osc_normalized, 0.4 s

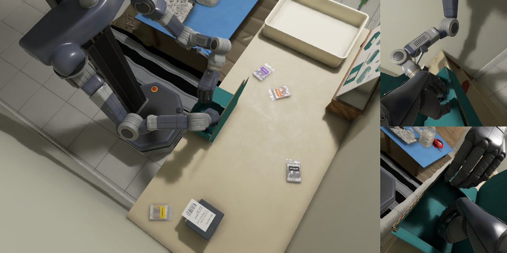R 535 -31 18, 5 -12 -99, -3 99 -12, 13, tips 15 32 124, 21 58 125, 4 62 125, -13 62 122, -28 64 109. L 469 58 91, 17 -19 -97, 0 98 -20, 28, tips 14 -26 124, 21 -69 125, 4 -69 125, -12 -70 122, -28 -72 109. Base. Camera 796 -418 1194, -26 26 -93, 83 56 -7

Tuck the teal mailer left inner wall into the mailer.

[0.000, 0.000, 0.000, 0.000, 0.000, 0.000, 0.44, 0.000, 0.000, 0.000, 0.001, 0.009, 0.002, 0.000, 0.000, 0.000, 0.000, 0.000, 0.000, 0.000, 0.000, 0.000, 0.001, 0.051, 0.178, -0.019, -0.003, -0.002, 0.41, 0.000, 0.000, 0.000, 0.000, 0.000, 0.000, 0.000, 0.000, 0.000, 0.000, 0.000, 0.000, 0.000, 0.000, 0.000, 0.000, 0.000, 0.000]
